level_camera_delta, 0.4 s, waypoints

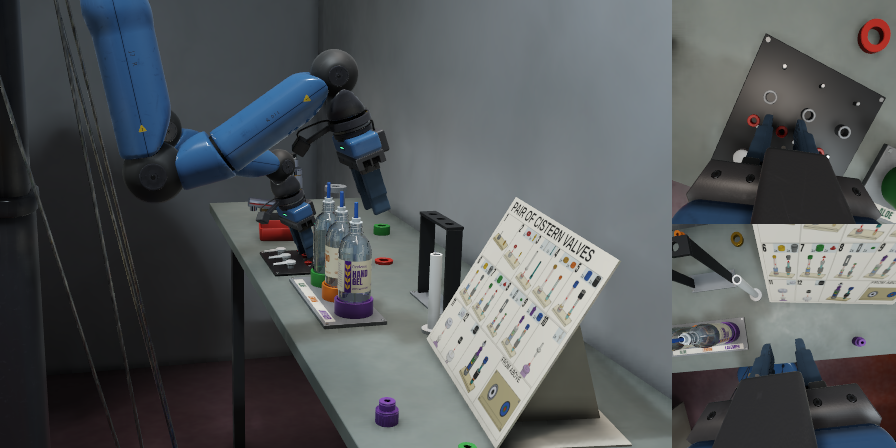R 70 291 1421, 32 94 11, 32 0 -95, 32. L -60 537 2046, 30 94 17, 50 -1 -86, 32. Base. Camera 1383, 0 23 97, 100 -2 0

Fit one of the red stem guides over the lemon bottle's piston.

R500500500 L500500500500500500479 B500500500
